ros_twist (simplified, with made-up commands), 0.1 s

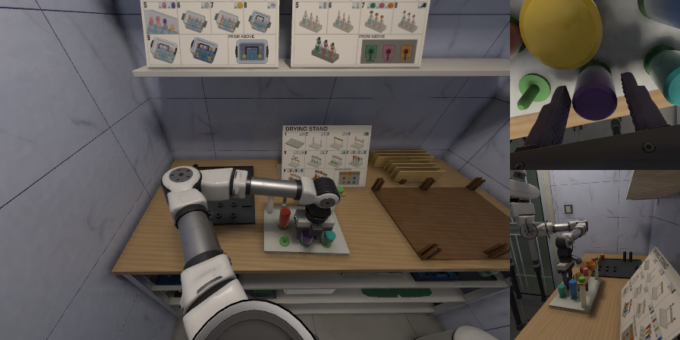R 572 -187 66, 1 0 -100, -4 -100 0, 52. Base. Camera 255 -1 636, 76 -1 -65, -1 -100 0

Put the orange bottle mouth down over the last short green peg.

twist: {linear: {x: 0.000, y: 0.010, z: 0.130}, angular: {x: 0.00, y: 0.00, z: 0.00}}
gripper: {position: 0.052}
cmd_vel: {linear: {x: 0.000, y: 0.000}, angular: {z: 0.00}}
